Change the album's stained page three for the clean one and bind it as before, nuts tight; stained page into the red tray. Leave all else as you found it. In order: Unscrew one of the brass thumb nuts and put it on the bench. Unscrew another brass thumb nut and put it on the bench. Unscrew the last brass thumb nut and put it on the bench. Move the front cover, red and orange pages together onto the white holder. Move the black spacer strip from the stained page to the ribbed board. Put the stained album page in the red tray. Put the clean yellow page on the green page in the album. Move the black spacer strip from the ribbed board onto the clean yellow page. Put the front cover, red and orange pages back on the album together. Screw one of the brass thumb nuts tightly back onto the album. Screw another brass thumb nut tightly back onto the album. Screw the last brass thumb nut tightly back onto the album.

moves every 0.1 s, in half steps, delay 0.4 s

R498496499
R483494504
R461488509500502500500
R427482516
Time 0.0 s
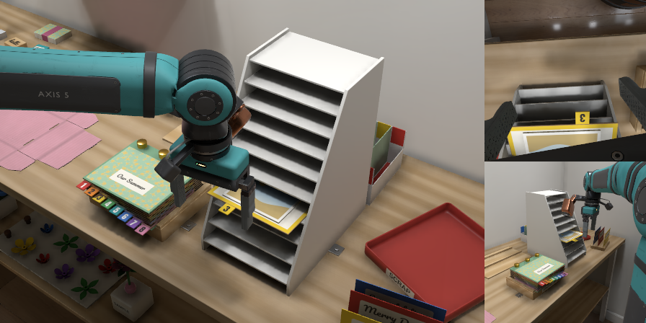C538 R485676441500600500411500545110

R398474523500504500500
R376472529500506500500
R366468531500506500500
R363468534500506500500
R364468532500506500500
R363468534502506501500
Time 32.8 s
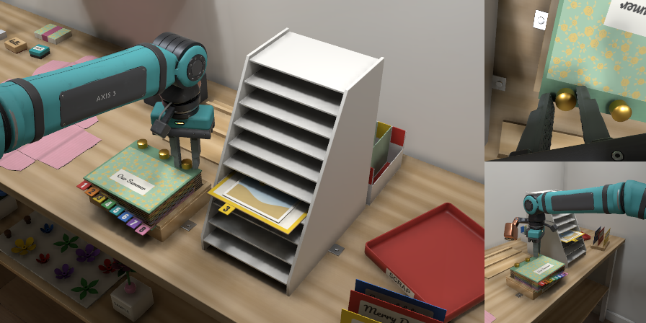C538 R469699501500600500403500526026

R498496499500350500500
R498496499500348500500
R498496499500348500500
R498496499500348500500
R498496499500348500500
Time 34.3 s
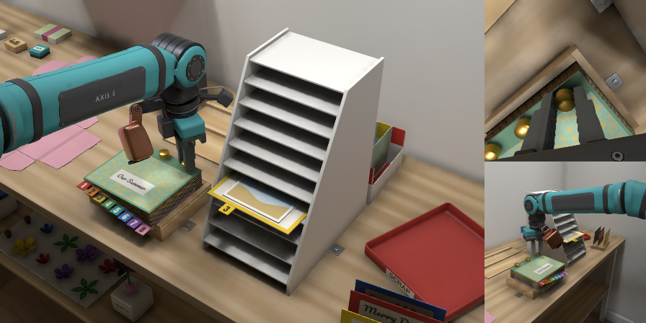C538 R469699501500600500555500417020

R500498500500652500500
R499498497500652500500
R499498497500652500500
R499498497500652500500
R498498499502652501500
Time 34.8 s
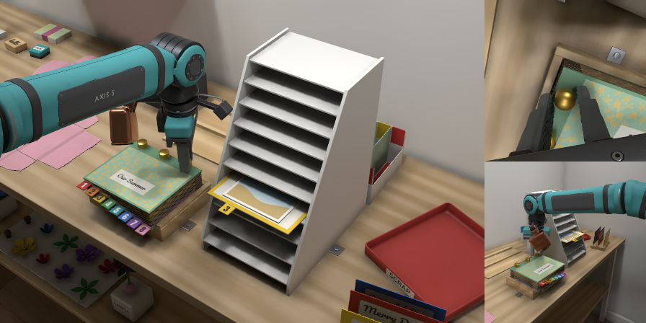C538 R469699501500600500484500401026

R498498499501652498500
R496496498501652498500
R496496498501652498500
R498496499500644500500
R498498499500606500500
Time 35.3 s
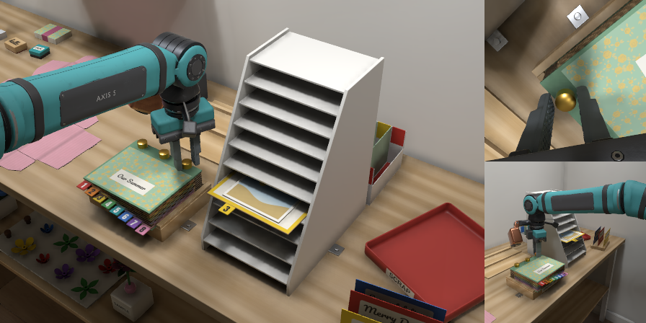C538 R469699501500600500403500474026

R498498499500560500500
hold
hold
hold
hold
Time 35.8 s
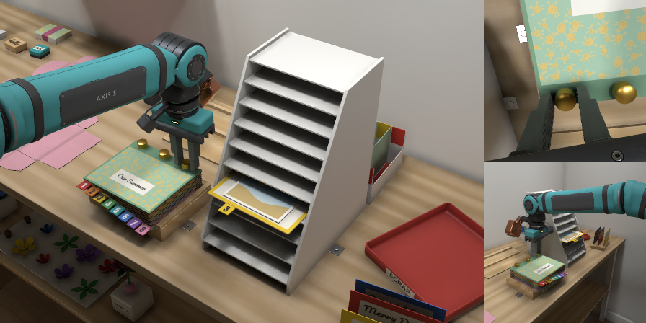C538 R469699501500600500417500556026

R498496499500454500474
R498496499500408500500
R498496499500366500500
R498496499500352500500
R498496499502348501500
R498496499502348501500
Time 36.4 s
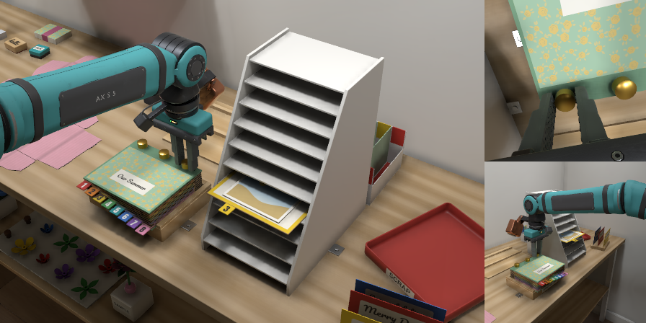C538 R469699501500600500414500550019

R498496499502348501500
R498496499500348500500
R498496499500348500500
R498496499500348500500
R498496499500348500500
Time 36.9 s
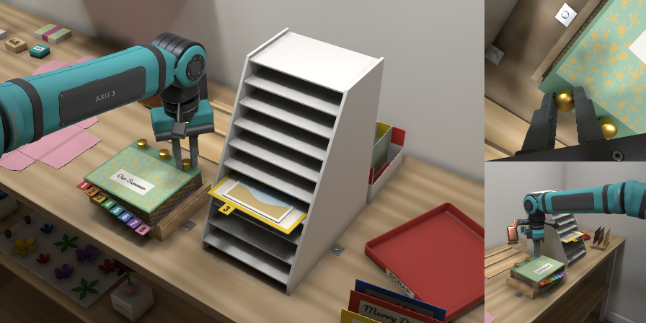C538 R469699501500600500411500454019

R498496499500348500500
R498496499500348500500
R498496499500364500500
R498496499500440500500
R499496497500532500510
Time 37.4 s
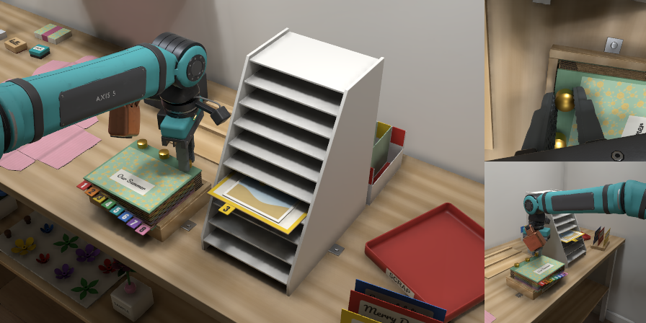C538 R469699501500600500495500400019

R499496497500606500507
R499496497500640500500
R498498499500650500500
R498498499500652500500
R496498498500652500500
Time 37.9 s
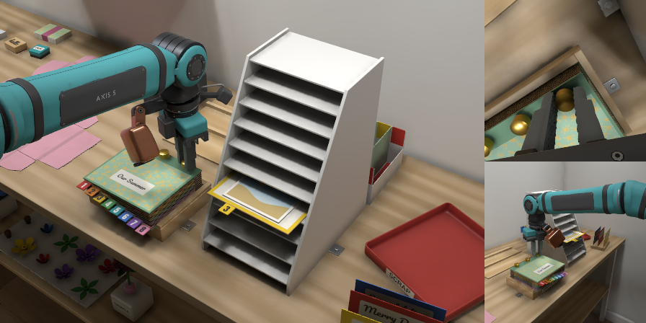C538 R469699502500600500550500413020

R496498498501652498500
R496498498501652498500
R498498499501652498500
R498496499500652500500
R498496499500652500500
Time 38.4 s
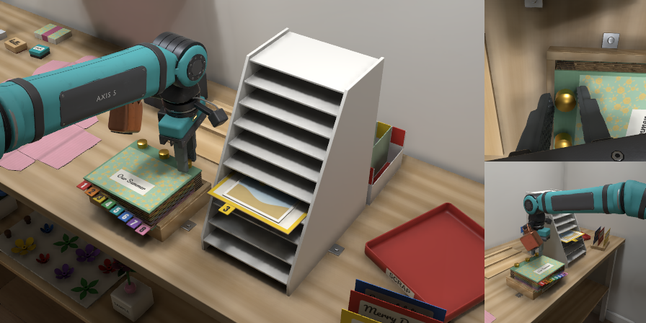C538 R469699501500600500455500411026

R498496499500652500500
R498498499501636498500
R498498499501560498500
R498498499501468498474
R498496499500394500500
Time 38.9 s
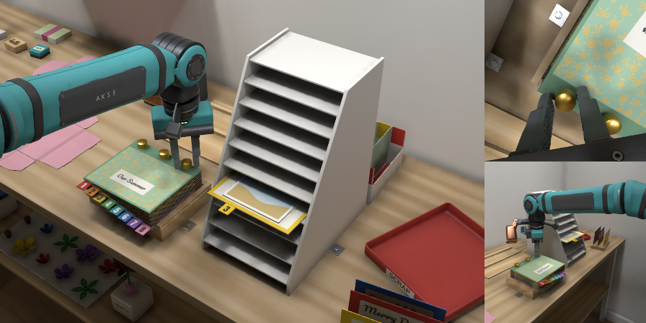C538 R469699501500600500400500494026

R498496499500360500500
R498496499500350500500
R498496499500348500500
R498496499500348500500
R498496499500348500500
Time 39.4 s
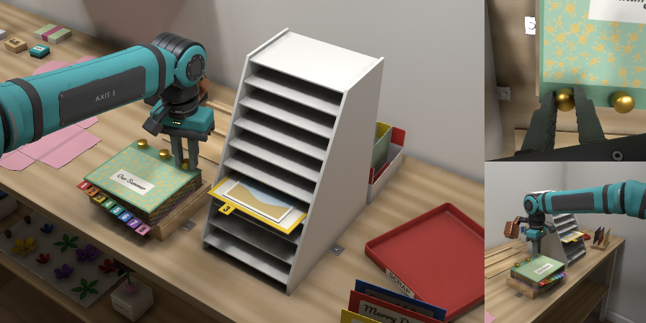C538 R469699501500600500403500524020

R499496497500348500500
R499496497500348500500
R499496497500348500500
R498496499500348500500
R498496499500348500500
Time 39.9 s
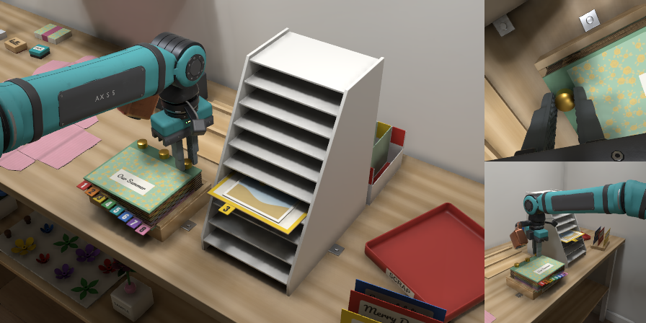C538 R469699501500600500437500422020

R498496499500364500500
R498496499500440500500
R498496499500532500510
R498496499500606500507
R498498499500640500500
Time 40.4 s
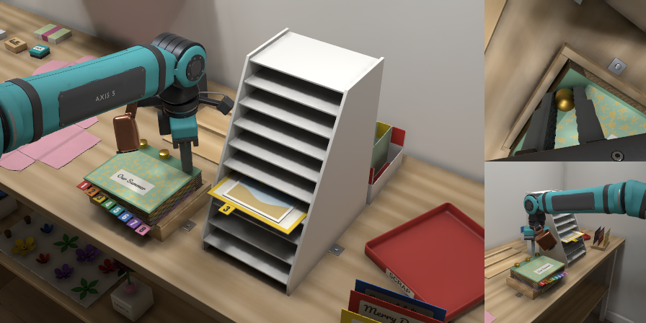C538 R469699501500600500536500407020

R498498499500650500500
R498498499500652500500
R498496499500652500500
R498496499500652500500
R498498499500652500500
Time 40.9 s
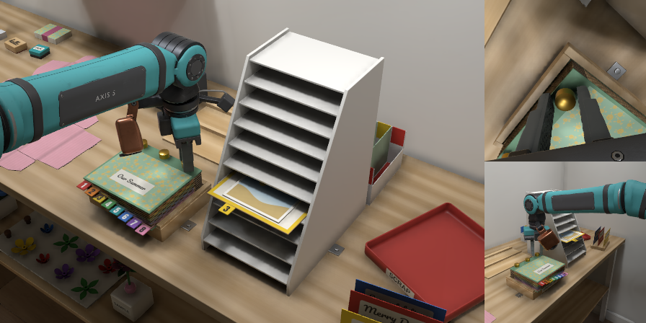C538 R469699501500600500505500400027

R497498497500652500500
R497498497500652500500
R497496497501652498500
R498496499501652498500
R498498499501644498500
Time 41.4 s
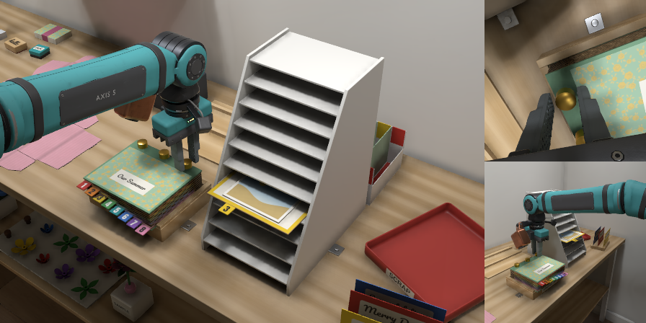C538 R469699502500600500416500446027

R498498499500606500500
R498498499
hold
hold
hold
